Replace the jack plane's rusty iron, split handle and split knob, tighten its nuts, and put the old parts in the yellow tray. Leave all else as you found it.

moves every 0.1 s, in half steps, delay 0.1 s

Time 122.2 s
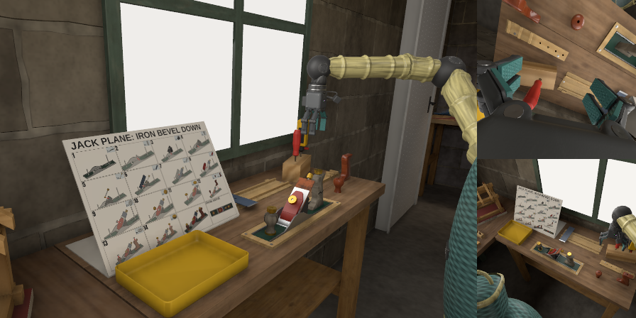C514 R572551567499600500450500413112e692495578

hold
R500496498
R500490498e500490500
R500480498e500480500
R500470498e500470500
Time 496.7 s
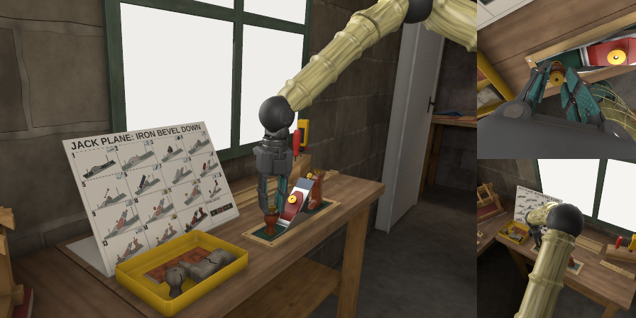C514 R525579459499600501595501533029e615451497

R500500498500388502500
R500500498500390502500
R500498498500396500483e507538535
R500500500500430500500
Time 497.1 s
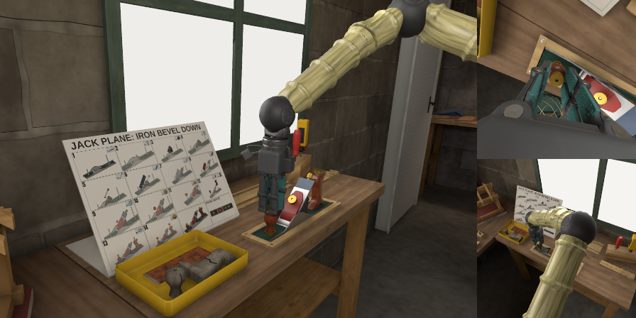C514 R525579458499600500539501592029e617459506

R500502500500472500500
hold
R498500500500504500500
R500500500500536500500
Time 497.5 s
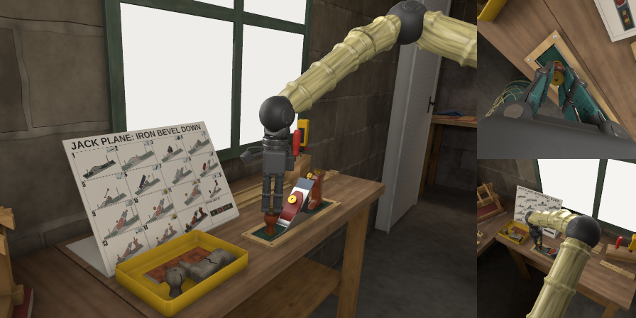C514 R525579459499600500508500600019e617462509

R500502500500580500490
R500502500500604500500e492470469
R500502498500610500500
R500502500500614500500
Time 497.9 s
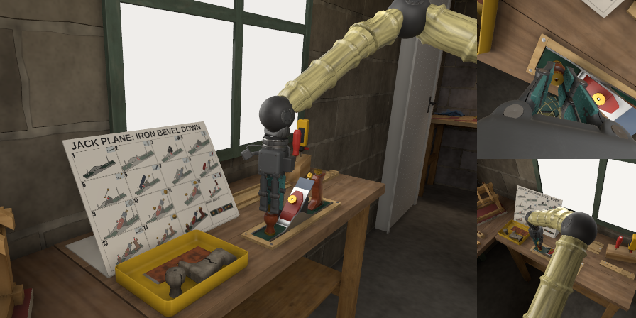C514 R525579459499600500563501578019e616456503

R500502500500614500500
R500502498500612500500e492466453
R500502498500612500500
R500502500500612500500
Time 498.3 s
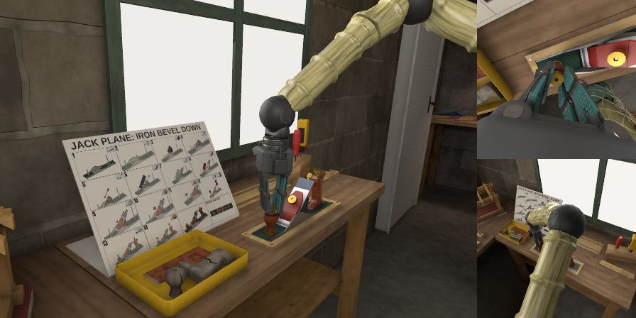C514 R525579459499600500599501515019e615450495

R500502498500612498500
R500502498500612498500
R500502498500612498500
R500502498500612498500e487476433
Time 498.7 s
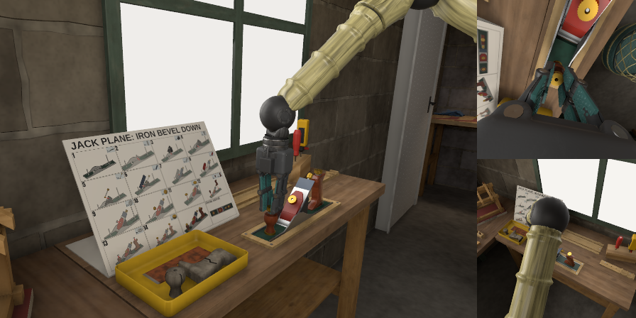C514 R525579459498600499577501436019e613442482

R500502498500612498500
R500502500500612498500
R500502500500612498500
R500502500500612498500
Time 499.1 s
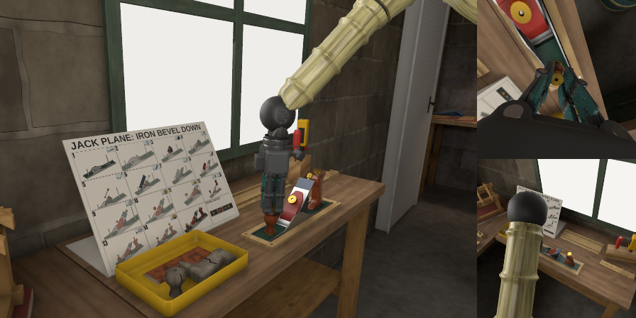C514 R525579459498600500503500400019e611437467

R500502498500612498500
R500502498500612498500
R500502500500612498500e489502429
R500502500500612498500
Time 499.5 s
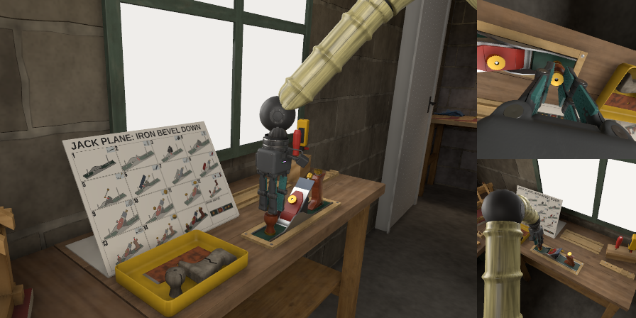C514 R525579459499600500420499440019e608435447

R500502500500612498500
R500502500500612498500
R500502500500610498500
R500502500500612498500
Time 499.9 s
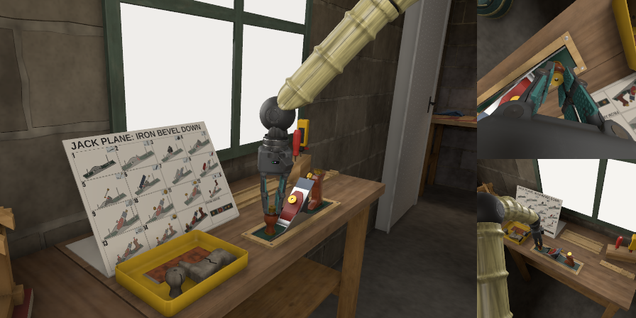C514 R525579459498600499402499520019e606437431

R500502500500612498500
R500502500502578498500
R498502500502532498500
hold
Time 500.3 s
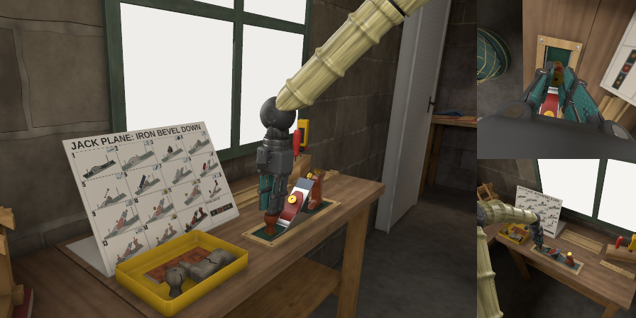C514 R525579459499600500435499576019e605441419

hold
R500502500500498500510
hold
hold
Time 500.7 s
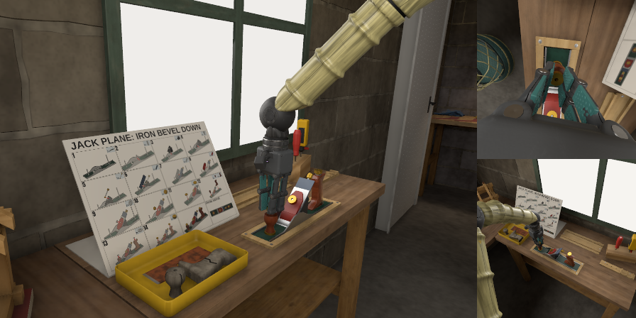C514 R525579459499600500436499577022e605441419

hold
R500498498500486500500
R500500498500444500500
R500500500500406500500
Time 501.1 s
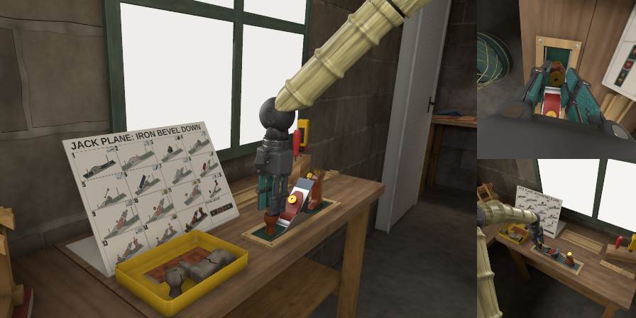C514 R525580458499600500433499574029e605441420

R502500502500390500500
R500498500500388500500
R500498498500388500500e510484581
R500498500500388502500
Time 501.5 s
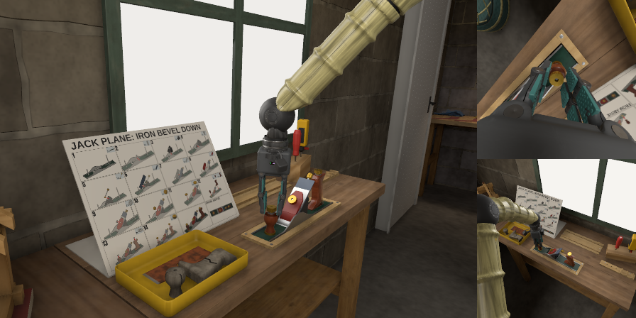C514 R525580459499600500400499506029e607437434

R500500502500388502500
R500500500500388500500
R500500498500388500500
R500498498500390500500
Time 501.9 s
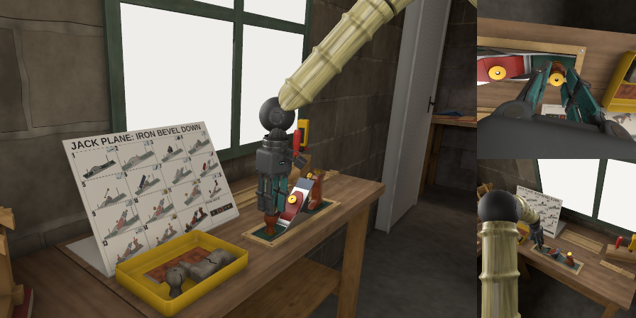C514 R525580459499600500429499429029e608436451

R502498500500390500500
R500500500500388500500
R500502498500388500500
R500500498500388500500e512524579
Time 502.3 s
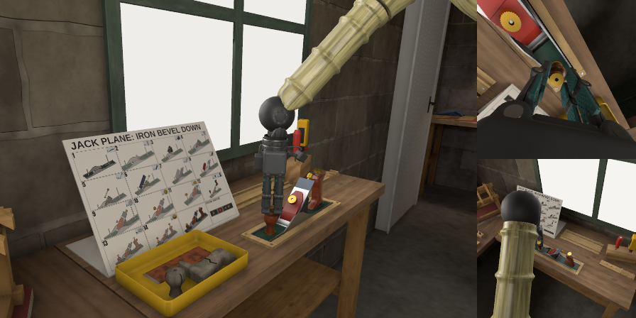C514 R525580459499600500506500400029e610437466

R500500500500388502500
R500498502500390502500
R500500500500388500500
R500500498500388500500
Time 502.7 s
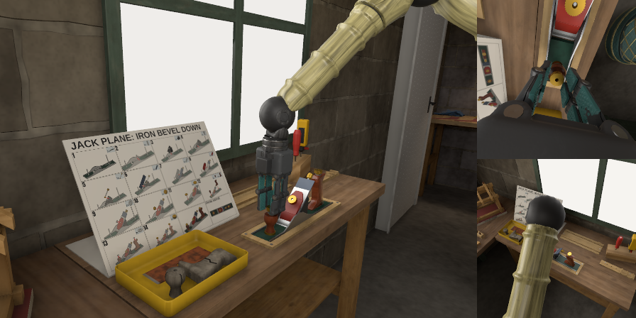C514 R525580459499600500579501438029e613443482

R500500498500388500500
R502500500500390500500
R502500500500388500500e510542557
R500500498500388500500
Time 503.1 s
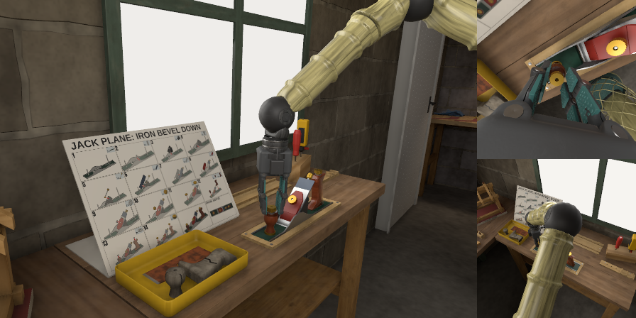C514 R525580459499600500598501518029e615450495

R500500500500388500500
R498500500500390500500
R500500498500392500500e507538539
R500500498500402500483
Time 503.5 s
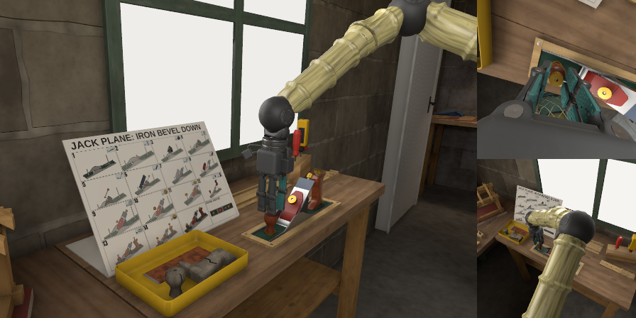C514 R525580459499600500552500585029e616458504

R500500500500442500500
hold
R500500500500498500500
R500500500500510500500
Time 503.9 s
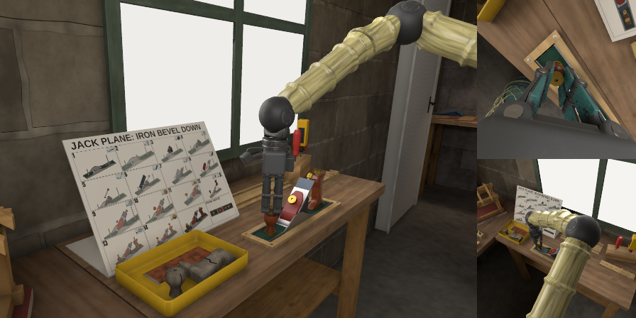C514 R525580459499600500509500600019e617463509

R500500500500550500500
R500500500500590500490e498474478
R500500498500608500500
R500500498500610500500
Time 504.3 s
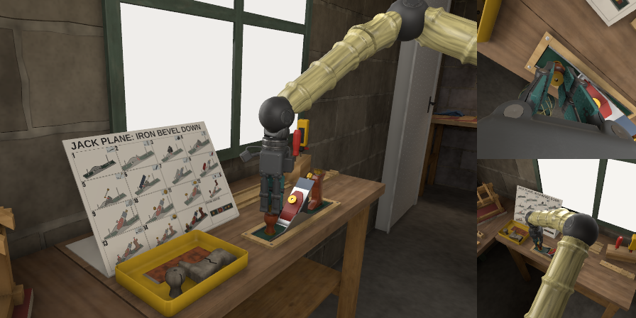C514 R525580459499600500551500586019e616458504

R500500498500612500500
R500500498500612500500e493464457
R500500498500612500500
R500500498500612500500
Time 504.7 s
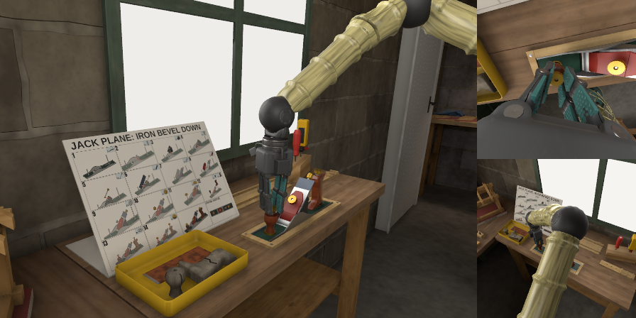C514 R525580459499600499598501519019e615450495

R500500498500612500500
R500500498500612498500e489468439
R500500498500612498500
R500500498502612498500
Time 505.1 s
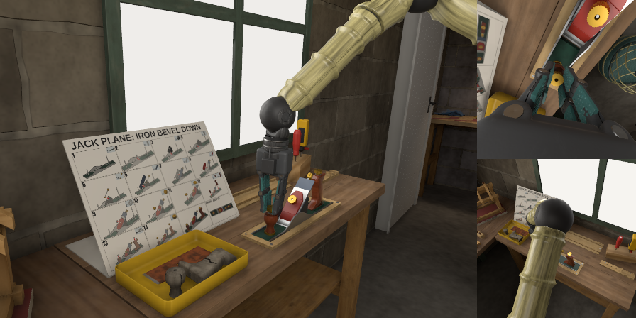C514 R525580459499600499585501448019e613444485

R500500498502612498500e487476431
R500500498500612498500
R500500500500610498500
R500500498500610498500
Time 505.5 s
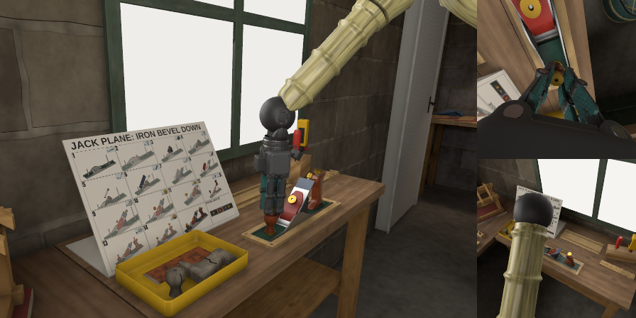C514 R525580459499600500506500400019e611437467

R500500498500612498500
R500500498500612498500
R500500500500612498500
R500500500500612498500
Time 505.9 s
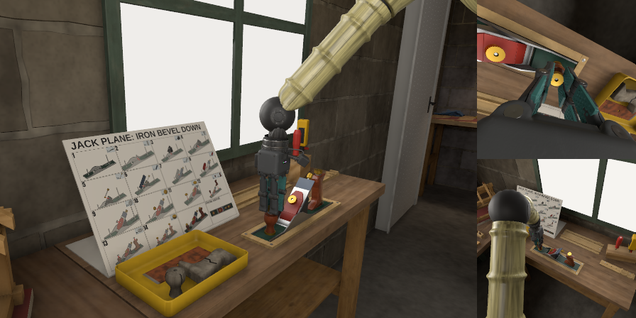C514 R525580459499600499430499429019e608435450

R500500500502612498500
R500500500502612498500
R500500500500612498500
R500500500500610498500e489516429
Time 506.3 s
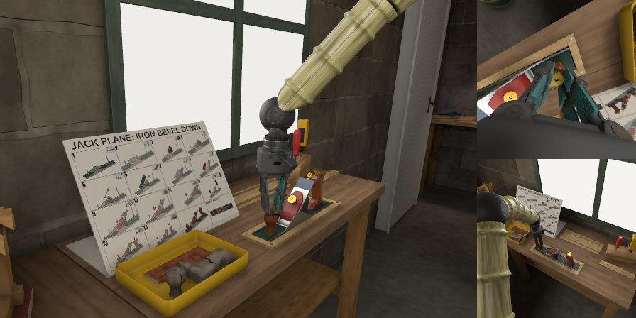C514 R525580459499600499400499495019e607436438

R500500500500610498500
R500500500500604498500
R500500500502566498500
hold
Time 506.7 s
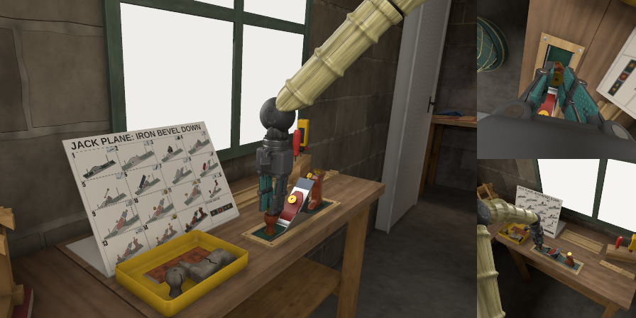C514 R525580459498600499428499570019e605440423

R500500500
R500500500500500500500
hold
R500500500500500500510
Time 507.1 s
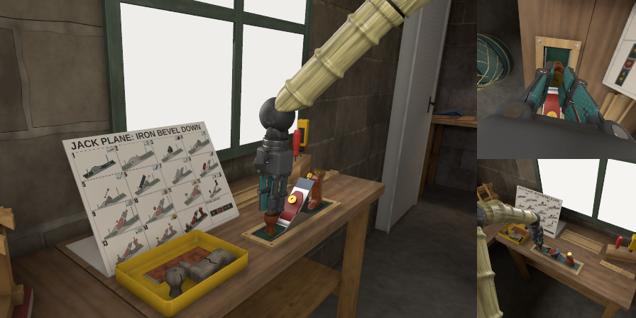C514 R525580459499600500436499577019e605441420

hold
hold
hold
R500500498500492500500
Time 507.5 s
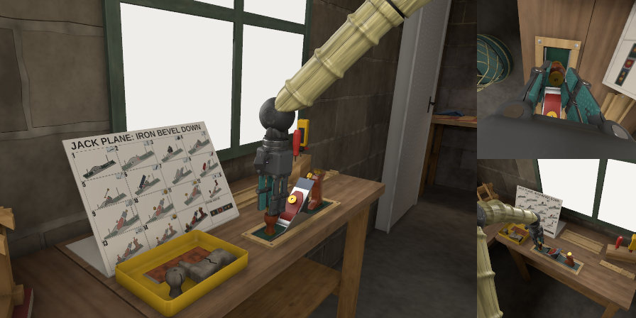C514 R525580459499600500436499577029e605441420

R500500498500452500500
R500500500500410500500
R500498502500392500500
R500500502500388500500
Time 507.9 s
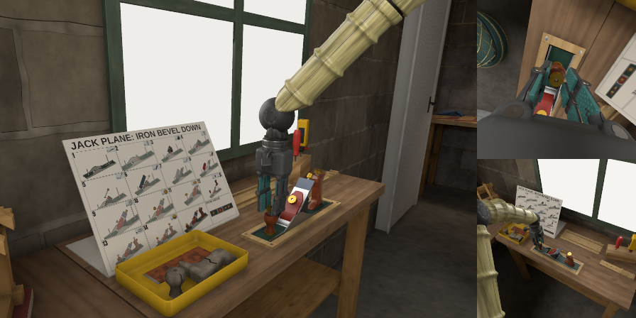C514 R525580458499600500409499541029e606438430

R500500500500388500500
R500498498500388502500e512488581
R500498500500388502500
R502498500500390500500
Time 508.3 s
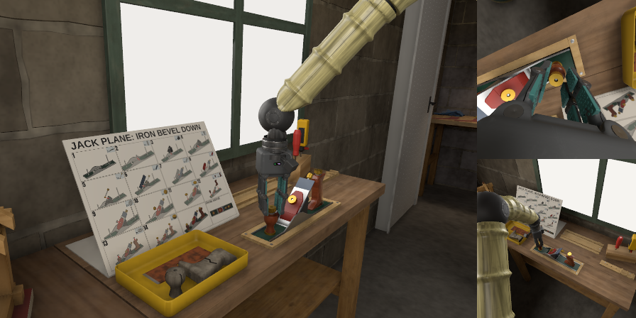C514 R525580458499600500405499468029e607436443

R500500498500388500500
R500500498500388500500
R500500500500390500500
R500500500500390500500
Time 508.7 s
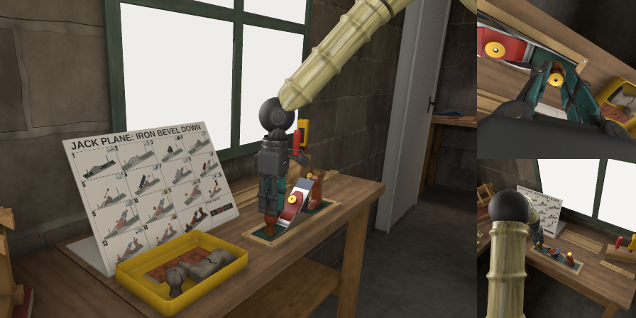C514 R525580458499600500471500404029e610437462

R500500500500388500500e512520581
R500500500500388500500
R500500500500388502500
R500498498500388502500
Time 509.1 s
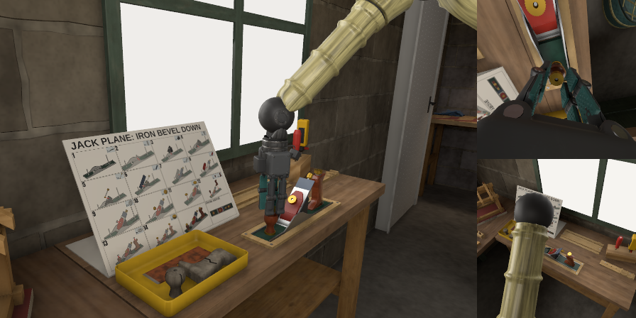C514 R525580459499600500552501415029e612441478

R502498498500390500500
R502500500500390500500
R500500500500388500500
R500500500500388500500e509542561
